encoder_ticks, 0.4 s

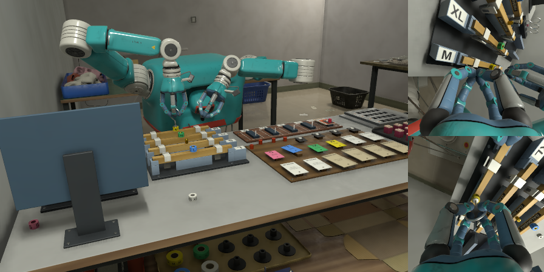R joints 133 80 -102 133 123 -78 99, 325 -229 941, -1 0 -100, 88 -47 -1, 14, tips 0 -14 123, 14 0 123, 0 13 123, -14 0 123. L joints 95 29 -64 125 -115 64 93, 328 -112 917, 21 -68 -71, 82 -27 50, 3, tips 0 8 122, 8 0 121, 0 -8 122, -8 0 122. Torso joints 284. Base. Camera 1358 -677 1241, -83 45 -33, 49 87 -4
3564,2954,890,3559,3443,1160,3172,14,0,-14,123,14,0,123,0,13,123,-14,0,123,3129,2381,1322,3467,736,2776,3110,3,0,8,122,8,0,121,0,-8,122,-8,0,122,284,0,0,2048

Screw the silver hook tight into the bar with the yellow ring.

3574,2952,876,3558,3444,1165,3216,14,0,-14,123,14,0,124,0,14,123,-14,0,123,3129,2381,1322,3467,736,2776,3110,0,0,5,121,6,0,121,0,-6,121,-4,0,121,284,0,0,2048
